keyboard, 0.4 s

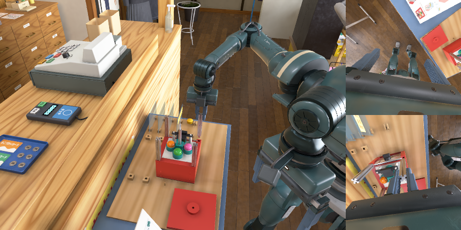R 115 635 820, 1 100 -1, 97 -1 -22, 15. L 205 428 296, 0 100 0, -42 0 91, 110. Base. Camera 876, 0 61 79, 100 -1 0

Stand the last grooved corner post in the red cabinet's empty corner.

R> f10 x15
